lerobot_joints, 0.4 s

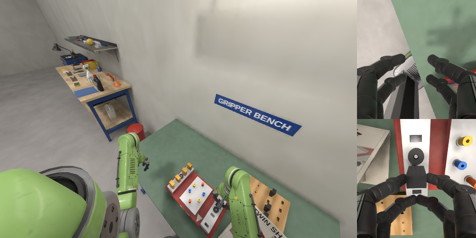R joints -14 -35 61 83 127 139 76, 383 -120 171, 0 0 -100, 42 91 0, 24, tips 18 -20 146, 18 20 146, -18 5 141, -18 -6 141. L joints 30 -35 76 68 125 142 -130, 376 368 209, 0 0 -100, 71 -71 0, 33, tips 18 24 147, 18 -25 147, -18 -25 147, -18 25 146. Torso joints 845. Base. Camera 112 29 902, 72 25 -64, 33 -94 0
{"right_j1.pos": -14.1, "right_j2.pos": -35.1, "right_j3.pos": 61.3, "right_j4.pos": 82.5, "right_j5.pos": 126.8, "right_j6.pos": 139.2, "right_j7.pos": 75.7, "right_grip.pos": 19, "right_thumb_x.pos": 18.3, "right_thumb_y.pos": -20.0, "right_thumb_z.pos": 145.5, "right_index_x.pos": 18.4, "right_index_y.pos": 20.5, "right_index_z.pos": 146.1, "right_middle_x.pos": -18.4, "right_middle_y.pos": 5.2, "right_middle_z.pos": 141.3, "right_ring_x.pos": -18.4, "right_ring_y.pos": -5.8, "right_ring_z.pos": 141.1, "left_j1.pos": 30.0, "left_j2.pos": -35.1, "left_j3.pos": 76.5, "left_j4.pos": 68.4, "left_j5.pos": 124.9, "left_j6.pos": 141.8, "left_j7.pos": -130.1, "left_grip.pos": 26, "left_thumb_x.pos": 18.3, "left_thumb_y.pos": 24.0, "left_thumb_z.pos": 146.9, "left_index_x.pos": 18.4, "left_index_y.pos": -24.8, "left_index_z.pos": 146.5, "left_middle_x.pos": -18.4, "left_middle_y.pos": -24.6, "left_middle_z.pos": 146.7, "left_ring_x.pos": -18.4, "left_ring_y.pos": 24.6, "left_ring_z.pos": 146.4, "t1.pos": 845.1, "forward.pos": 0.0, "left.pos": 0.0, "turn_left.pos": 0.0}

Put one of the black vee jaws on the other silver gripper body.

{"right_j1.pos": -14.2, "right_j2.pos": -35.2, "right_j3.pos": 61.9, "right_j4.pos": 82.4, "right_j5.pos": 126.3, "right_j6.pos": 139.9, "right_j7.pos": 75.7, "right_grip.pos": 24, "right_thumb_x.pos": 18.2, "right_thumb_y.pos": -23.6, "right_thumb_z.pos": 145.7, "right_index_x.pos": 18.4, "right_index_y.pos": 24.2, "right_index_z.pos": 146.3, "right_middle_x.pos": -18.4, "right_middle_y.pos": 8.8, "right_middle_z.pos": 141.6, "right_ring_x.pos": -18.4, "right_ring_y.pos": -9.2, "right_ring_z.pos": 141.5, "left_j1.pos": 30.0, "left_j2.pos": -35.1, "left_j3.pos": 76.5, "left_j4.pos": 68.4, "left_j5.pos": 124.9, "left_j6.pos": 141.8, "left_j7.pos": -130.1, "left_grip.pos": 26, "left_thumb_x.pos": 18.3, "left_thumb_y.pos": 24.7, "left_thumb_z.pos": 146.5, "left_index_x.pos": 18.4, "left_index_y.pos": -24.6, "left_index_z.pos": 146.6, "left_middle_x.pos": -18.4, "left_middle_y.pos": -23.8, "left_middle_z.pos": 146.9, "left_ring_x.pos": -18.4, "left_ring_y.pos": 24.7, "left_ring_z.pos": 146.4, "t1.pos": 845.1, "forward.pos": -0.1, "left.pos": 0.0, "turn_left.pos": 0.0}
